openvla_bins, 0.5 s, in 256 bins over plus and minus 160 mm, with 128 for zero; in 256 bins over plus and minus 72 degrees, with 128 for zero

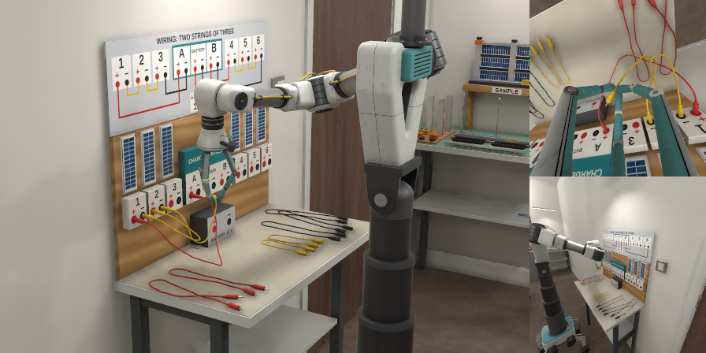R -139 61 2090, -1 94 34, -98 5 -17, 3, tips 0 -13 199, 4 2 198, -5 5 200. Base. Camera 1631, 0 -96 -27

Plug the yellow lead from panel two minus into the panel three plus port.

88 133 146 131 66 113 0 128 128 128 128 128 128 128 128 128 128 128 128
